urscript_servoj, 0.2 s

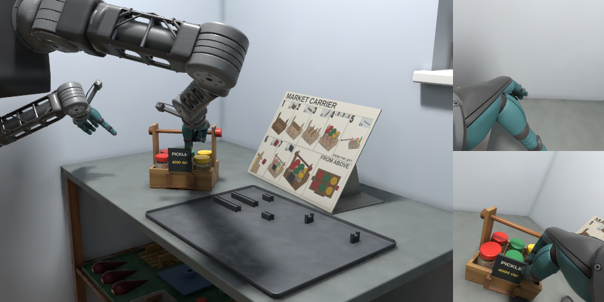R joints 63 72 -94 123 28 -27 64, 466 -186 126, 10 27 -96, 91 37 20, 0, tips 16 37 124, 17 50 125, 6 45 63, -10 43 55. L joints -7 12 -46 128 -55 -101 126, 405 130 156, 71 -9 -70, -14 -99 -2, 96, tips 15 12 123, 21 -106 124, 4 -106 125, -12 -107 122. Torso joints 430. Base. Camera -543 -1120 474, 76 60 -25, 62 -78 0
servoj([1.0945, 1.2531, -1.6484, 2.1506, 0.4952, -0.4694, 1.1084]) # right
rq_move(255) # right
set_thumb([0.016, 0.037, 0.124]) # right
set_index([0.017, 0.050, 0.125]) # right
set_middle([0.006, 0.045, 0.063]) # right
set_ring([-0.010, 0.043, 0.055]) # right
servoj([-0.1288, 0.2044, -0.8019, 2.2385, -0.9678, -1.7649, 2.1956]) # left
rq_move(0) # left
set_thumb([0.015, 0.012, 0.123]) # left
set_index([0.021, -0.106, 0.124]) # left
set_middle([0.004, -0.106, 0.125]) # left
set_ring([-0.012, -0.107, 0.122]) # left
set_torso([0.430])
set_base([0.000, 0.000, 0.0000])

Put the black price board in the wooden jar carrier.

servoj([1.0812, 1.2404, -1.6445, 2.1401, 0.4805, -0.4801, 1.1230]) # right
rq_move(254) # right
set_thumb([0.018, 0.052, 0.119]) # right
set_index([0.018, 0.045, 0.122]) # right
set_ring([-0.010, 0.044, 0.055]) # right
rq_move(1) # left
set_middle([0.004, -0.105, 0.126]) # left
set_ring([-0.013, -0.107, 0.122]) # left
